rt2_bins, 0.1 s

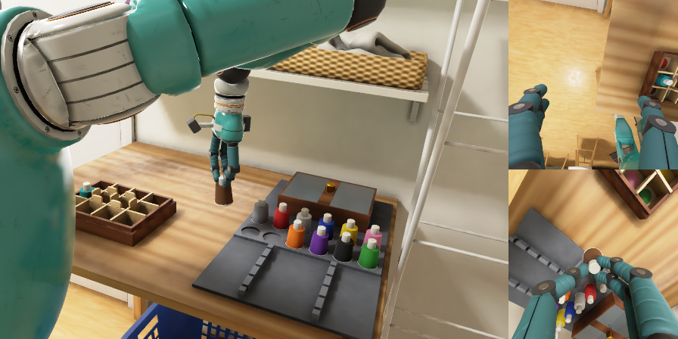R 444 -240 147, 2 2 -100, 76 65 3, 7, tips 0 -14 145, 12 13 147, -12 8 146. L 441 327 209, 0 0 -100, 0 -100 0, 126, tips 0 75 145, 12 -74 147, -12 -74 147. Base. Camera -318 -494 498, 90 22 -38, 27 -96 8

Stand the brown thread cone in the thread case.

0 124 146 128 128 128 128 255 128 128 128 128 128 128 128 128 128 128 128 128 128 128 128 0 128 128 128 128 128 128 128 128 128 128 128 128
